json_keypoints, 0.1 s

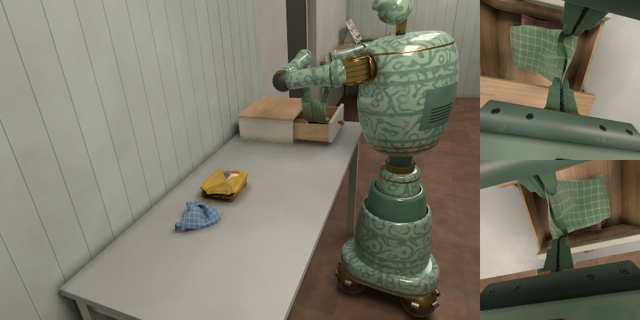R 404 106 999, 15 12 -98, 60 -80 0, 2. L 476 159 999, -7 -5 -100, -57 82 -1, 3. Base. Camera -997 1270 1558, 82 -38 -43, -46 -88 -9
{"right": {"points": [385.7, 92.0, 1117.0, 397.0, 114.6, 999.2, 410.2, 97.0, 999.2]}, "left": {"points": [483.6, 165.0, 1118.9, 469.0, 168.2, 999.3, 482.3, 149.2, 999.4]}, "base": [0.0, 0.0, 0.000]}

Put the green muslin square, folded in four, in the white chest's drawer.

{"right": {"points": [395.8, 81.8, 1099.4, 407.1, 105.7, 981.9, 418.9, 89.5, 981.5]}, "left": {"points": [494.6, 155.4, 1101.3, 479.4, 158.8, 981.9, 490.9, 142.4, 981.7]}}
